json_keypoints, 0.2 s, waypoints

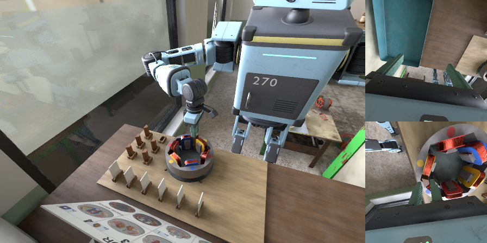R 327 -287 974, 0 0 -100, 100 -1 0, 21. L 530 371 1228, 0 0 -100, 0 -100 0, 110. Base. Camera 840 -101 1474, -71 -33 -63, -39 92 -5
{"right": {"points": [326.8, -287.3, 1093.7, 306.6, -287.2, 973.7, 347.5, -287.6, 973.8]}, "left": {"points": [530.1, 371.8, 1348.5, 529.8, 306.4, 1228.7, 530.0, 436.4, 1228.2]}, "base": [0.0, 0.0, 0.000]}

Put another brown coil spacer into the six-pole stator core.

{"right": {"points": [327.6, -305.3, 1112.7, 307.5, -303.1, 992.7, 348.1, -307.7, 992.8]}, "left": {"points": [529.6, 370.7, 1349.1, 529.6, 305.6, 1229.1, 529.6, 435.6, 1229.0]}, "base": [-0.1, -0.1, 0.000]}
